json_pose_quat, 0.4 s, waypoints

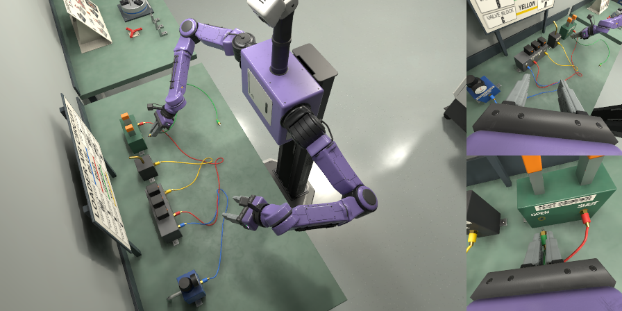R 560 -255 917, 71 0 -71, 0 -100 0, 13. L 420 362 1169, 45 -67 -59, -83 -56 0, 57. Base. Camera 545 753 2155, -18 -49 -85, -90 43 -5
{"right": {"position": [0.560, -0.255, 0.917], "rotation": [0.001, 0.924, 0.000, 0.382], "gripper": 0.013}, "left": {"position": [0.420, 0.362, 1.169], "rotation": [0.213, 0.785, -0.420, 0.401], "gripper": 0.057}, "base": [0.000, 0.000, 0.000]}

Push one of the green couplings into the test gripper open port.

{"right": {"position": [0.573, -0.255, 0.916], "rotation": [0.002, 0.924, -0.004, 0.382], "gripper": 0.000}}
